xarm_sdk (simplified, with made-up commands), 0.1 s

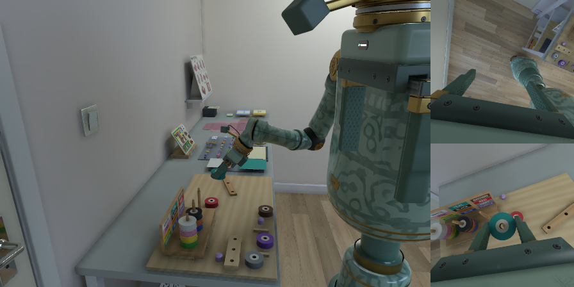R 454 -265 176, 62 -16 -77, -25 -97 0, 52. L 292 449 500, 0 0 -100, 0 -100 0, 110. Base. Camera 441 725 611, 2 -95 -31, -100 -1 -3
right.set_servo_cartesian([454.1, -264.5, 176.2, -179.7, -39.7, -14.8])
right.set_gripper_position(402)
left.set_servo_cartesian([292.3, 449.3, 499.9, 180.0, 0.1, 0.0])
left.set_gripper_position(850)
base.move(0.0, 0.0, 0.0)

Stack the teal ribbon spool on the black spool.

right.set_servo_cartesian([479.0, -221.2, 188.5, -179.5, -40.7, -12.5])
right.set_gripper_position(336)
left.set_servo_cartesian([292.4, 449.4, 500.0, 179.9, 0.1, 0.0])
